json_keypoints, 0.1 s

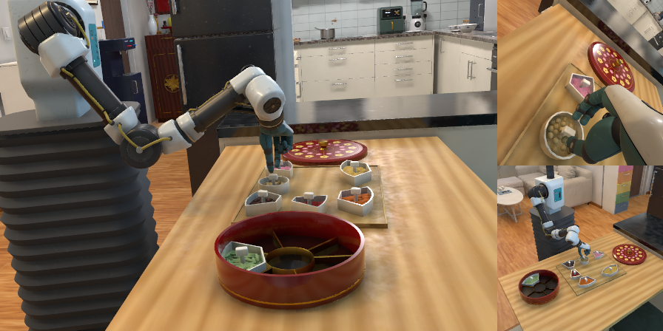R 509 -154 849, 0 0 -100, 30 96 0, 25, tips 15 27 124, 23 67 125, 6 67 125, -10 41 66, -21 39 59. Base. Camera 365 -1365 1215, 7 96 -28, 99 -9 -8
{"arm": {"points": [509.2, -154.1, 969.5, 502.7, -175.2, 849.4, 516.0, -132.3, 849.5], "thumb": [15.3, 26.9, 124.1], "index": [23.4, 66.7, 125.4], "middle": [6.1, 66.7, 125.0], "ring": [-10.0, 40.6, 66.2], "little": [-21.2, 39.3, 59.4]}, "base": [0.0, 0.0, 0.000]}

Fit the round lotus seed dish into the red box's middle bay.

{"arm": {"points": [509.3, -153.2, 967.3, 502.8, -174.6, 847.2, 516.2, -131.3, 847.3], "thumb": [15.4, 26.8, 124.1], "index": [23.4, 66.7, 125.5], "little": [-21.6, 39.2, 58.8]}, "base": [0.0, -0.1, 0.000]}
